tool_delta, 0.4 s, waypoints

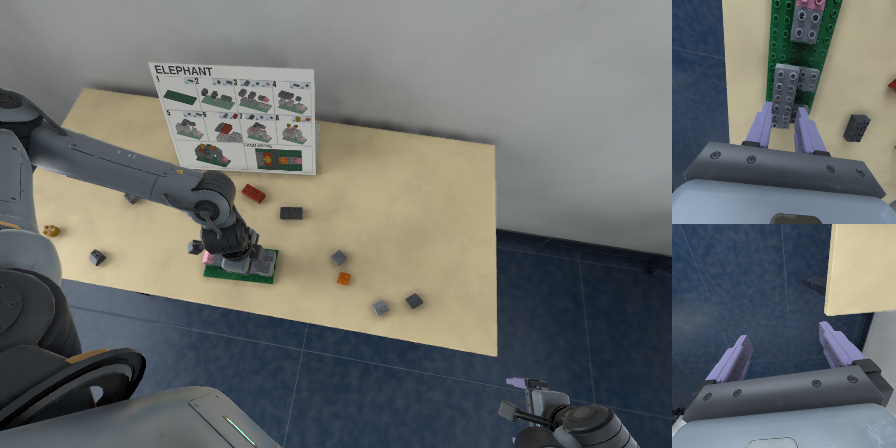R 365 725 -119, 0 100 0, 7 0 100, 94. L -208 769 198, 0 100 0, 16 0 99, 33. Base. Camera 862, 0 93 36, 100 0 0

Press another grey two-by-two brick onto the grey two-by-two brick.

R499500500 L373541510500500548514 B500500500
